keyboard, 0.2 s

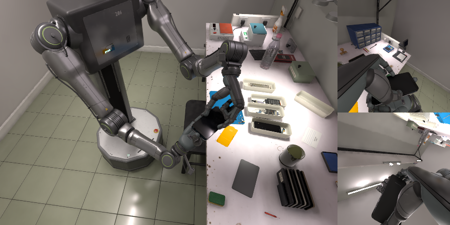R 152 558 410, 26 -96 -9, 71 13 69, 114, tips 18 -25 140, 25 138 140, 5 138 142, -14 137 138, -33 127 119. L 160 535 414, -60 70 -37, -66 -19 73, 32, tips 18 -22 148, 18 -90 149, 8 -54 75, -12 -51 67, -26 -50 60. Camera 1658, -1 77 64, 100 1 0

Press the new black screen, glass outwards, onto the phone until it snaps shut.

L> a2 f5 w1 x15
